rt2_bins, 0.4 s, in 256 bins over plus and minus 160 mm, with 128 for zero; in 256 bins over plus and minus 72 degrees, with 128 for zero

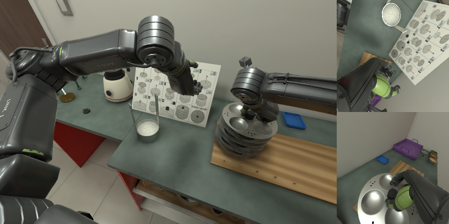R 558 -133 181, 37 8 -93, 25 -97 1, 45, tips 15 18 124, 23 75 125, 6 81 124, -10 41 64, -22 40 56. L 515 97 323, 92 -34 -17, 16 -6 98, 35, tips 15 -22 124, 21 -72 126, 4 -72 125, -12 -72 121, -27 -75 109. Base. Camera 102 30 542, 68 25 -69, 34 -94 0

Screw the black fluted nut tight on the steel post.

0 131 130 129 118 123 209 210 129 143 125 128 121 127 128 123 127 128 128 126 129 128 126 128 128 128 128 128 128 160 128 128 128 128 128 128 128 128 128 128 128 128 128 128 128 128 128 128
